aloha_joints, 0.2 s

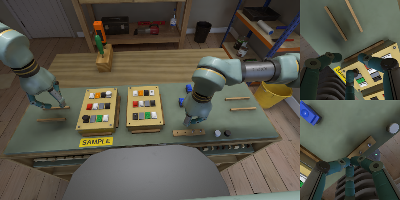R joints 86 45 -95 132 -131 104 40, 365 -178 91, 0 0 -100, -97 -26 0, 4, tips 0 -8 146, 9 5 146, -10 5 146. L joints 98 61 -98 112 -121 106 17, 446 324 148, 0 0 -100, 100 -1 0, 37, tips 0 27 146, 23 -14 147, -23 -14 147. Torso joints 325. Base. Head -4 52. Camera 100 -5 577, 61 -4 -79, -7 -100 0
[1.705, 1.063, -1.708, 1.958, -2.103, 1.842, 0.300, 0.26, 0.000, 0.027, 0.146, 0.023, -0.014, 0.147, -0.023, -0.014, 0.147, 1.493, 0.786, -1.651, 2.306, -2.280, 1.821, 0.696, 0.03, 0.000, -0.008, 0.146, 0.009, 0.005, 0.146, -0.010, 0.005, 0.146, 0.325, 0.000, 0.000, 0.000, -0.067, 0.909]

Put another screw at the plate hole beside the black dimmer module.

[1.704, 1.063, -1.708, 1.956, -2.103, 1.841, 0.298, 0.26, 0.000, 0.026, 0.146, 0.022, -0.013, 0.146, -0.023, -0.013, 0.146, 1.538, 0.638, -1.599, 2.270, -2.227, 1.883, 0.759, 0.00, 0.000, -0.003, 0.143, -0.001, 0.001, 0.141, 0.000, 0.000, 0.141, 0.325, 0.000, 0.000, 0.000, -0.067, 0.909]
